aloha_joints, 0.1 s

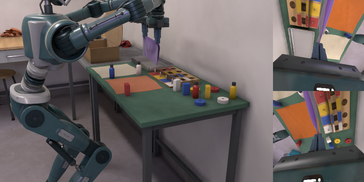R joints 116 24 -106 70 -65 93 -37, 543 -141 1010, 0 1 -100, 99 -17 0, 2. L joints 107 5 -91 47 102 -101 -56, 574 46 1012, 0 0 -100, -99 16 0, 2. Torso joints 292. Base. Camera -282 -1492 1305, 43 84 -34, 89 -46 -1
[1.862, 0.084, -1.586, 0.827, 1.781, -1.768, -0.969, 0.02, 2.030, 0.411, -1.858, 1.218, -1.141, 1.628, -0.640, 0.02, 0.292, 0.000, 0.000, 0.000]

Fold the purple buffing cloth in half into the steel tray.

[1.862, 0.084, -1.586, 0.827, 1.780, -1.768, -0.969, 0.00, 2.030, 0.411, -1.858, 1.219, -1.141, 1.628, -0.639, 0.00, 0.292, 0.014, 0.030, -0.005]
